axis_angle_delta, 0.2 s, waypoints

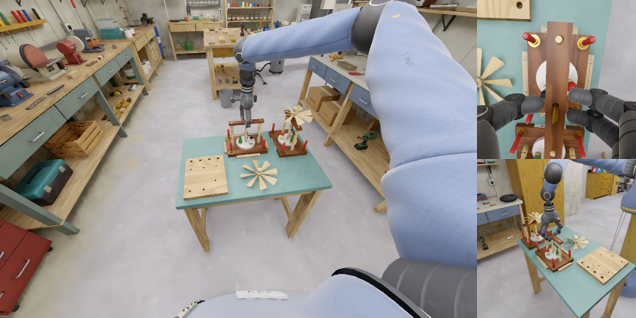R 912 -211 174, -1 0 -100, 100 -5 -1, 30, tips 0 -28 159, 15 25 160, -15 25 160. Base. Camera 138 -20 697, 69 -13 -71, -19 -98 0

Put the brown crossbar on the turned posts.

position: 0.0 0.0 0.0; gripper: 3.3; thumb: 0.0 -0.1 0.0; index: 0.0 0.2 0.0; middle: 0.0 0.1 0.0
base: 0.0 0.0 0.0
